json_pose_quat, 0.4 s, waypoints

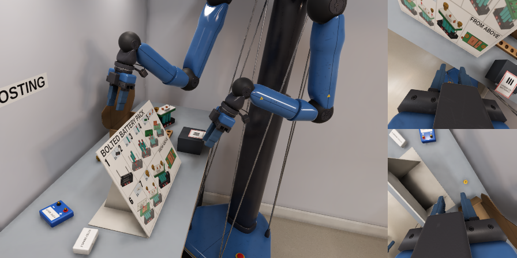R 543 -248 269, 27 -1 -96, 16 -99 5, 40. L 337 36 184, 35 -24 -91, -57 -82 0, 33. Base. Camera 1028 583 652, -67 -60 -44, -70 71 10
{"right": {"position": [0.543, -0.248, 0.269], "rotation": [0.015, 0.987, 0.084, 0.135], "gripper": 0.040}, "left": {"position": [0.337, 0.036, 0.184], "rotation": [0.065, 0.931, -0.293, 0.208], "gripper": 0.033}, "base": [0.000, 0.000, 0.000]}

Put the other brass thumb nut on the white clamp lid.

{"right": {"position": [0.570, -0.316, 0.133], "rotation": [0.007, 0.995, 0.097, 0.019]}, "left": {"position": [0.337, 0.035, 0.184]}}
